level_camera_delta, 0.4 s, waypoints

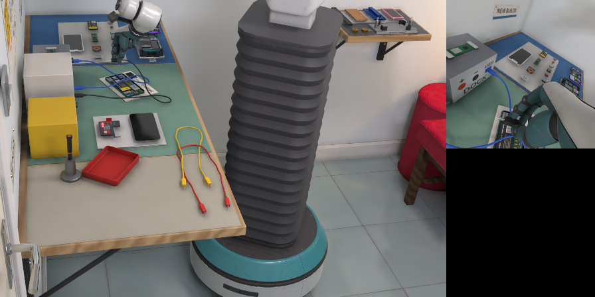R -270 909 1853, -23 97 -7, -42 -3 91, 5, tips 14 36 125, 26 55 126, 6 56 125, -10 43 55, -22 41 51. Base. Camera 1020, 5 56 83, 100 -8 0

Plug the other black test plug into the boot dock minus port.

R412547533493521514495t504527489i496486494m500490495r500499501l500500500 B500500500
